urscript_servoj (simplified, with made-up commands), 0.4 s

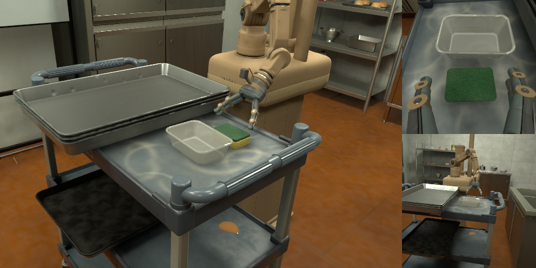R joints -55 54 105 86 -46 75, 404 253 934, 75 0 -66, 1 -100 1, 106, tips 0 -63 122, 10 62 123, -10 62 123. Torso joints 521. Camera 1107 862 1343, -61 -65 -45, -74 67 5
servoj([-0.9614, 0.9423, 1.8406, 1.5039, -0.8025, 1.3085])
rq_move(0)
set_thumb([0.000, -0.063, 0.122])
set_index([0.010, 0.062, 0.123])
set_middle([-0.010, 0.062, 0.123])
set_torso([0.521])

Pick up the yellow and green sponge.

servoj([-0.9523, 1.0925, 1.7620, 1.4194, -0.8257, 1.4232])
